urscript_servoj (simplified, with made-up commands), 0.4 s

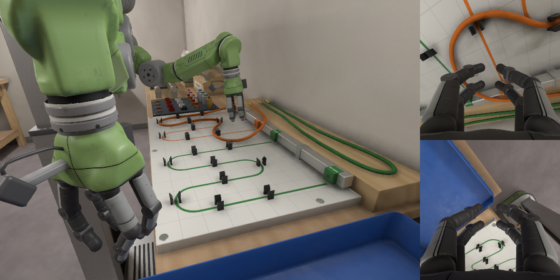R joints 89 -30 86 54 124 143 -107, 87 -574 77, 0 0 -100, -78 62 0, 24, tips 18 -20 147, 18 19 147, -18 20 147, -18 -20 147. L joints -33 -4 44 73 130 132 48, 468 -47 33, 14 -6 -99, 43 90 1, 19, tips 19 18 146, 18 -17 145, -18 -17 145, -18 18 146. Torso joints 789. Base. Camera 150 -815 299, 24 89 -40, 96 -27 -3
right: servoj([1.5565, -0.5183, 1.5025, 0.9435, 2.1662, 2.4917, -1.8599])
right: rq_move(207)
right: set_thumb([0.018, -0.020, 0.147])
right: set_index([0.018, 0.019, 0.147])
right: set_middle([-0.018, 0.020, 0.147])
right: set_ring([-0.018, -0.020, 0.147])
left: servoj([-0.5759, -0.0663, 0.7708, 1.2769, 2.2683, 2.3102, 0.8407])
left: rq_move(217)
left: set_thumb([0.019, 0.018, 0.146])
left: set_index([0.018, -0.017, 0.145])
left: set_middle([-0.018, -0.017, 0.145])
left: set_ring([-0.018, 0.018, 0.146])
set_torso([0.789])
set_base([0.000, 0.000, 0.0000])

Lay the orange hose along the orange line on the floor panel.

right: servoj([1.5571, -0.5220, 1.5051, 0.9454, 2.1657, 2.4931, -1.8614])
right: rq_move(205)
right: set_index([0.018, 0.020, 0.147])
left: servoj([-0.7744, 0.2222, 0.5509, 1.1595, 2.1380, 2.2341, 1.6782])
left: rq_move(212)
left: set_thumb([0.018, 0.019, 0.147])
left: set_index([0.018, -0.019, 0.146])
left: set_middle([-0.018, -0.019, 0.146])
left: set_ring([-0.018, 0.019, 0.147])
